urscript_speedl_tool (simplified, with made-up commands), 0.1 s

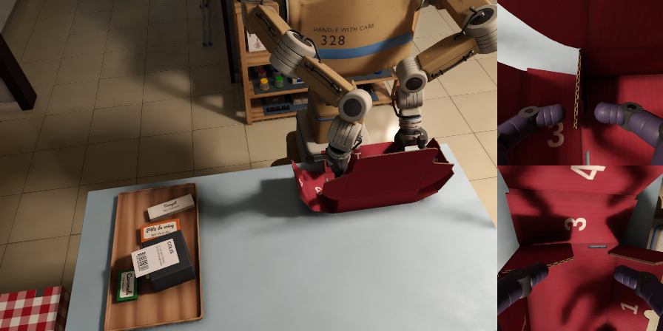R 174 964 762, -2 98 20, -11 -20 97, 61, tips 0 -38 140, 0 40 141. L 410 989 769, 8 82 -56, -99 1 -12, 24, tips 0 21 130, 0 -20 130. Base. Camera 1054, -5 76 65, 100 7 0

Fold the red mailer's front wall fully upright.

right: speedl(in_tool([-0.001, 0.005, 0.000, 0.00, 0.00, 0.00]), a=5)
right: rq_move(99)
right: set_thumb([0.000, -0.012, 0.000])
right: set_index([0.000, 0.000, 0.000])
left: speedl(in_tool([-0.087, -0.004, -0.155, -0.06, -0.44, -0.02]), a=5)
left: rq_move(205)
left: set_thumb([0.000, 0.000, 0.000])
left: set_index([0.000, 0.000, 0.000])
set_base([0.000, 0.000, 0.00])
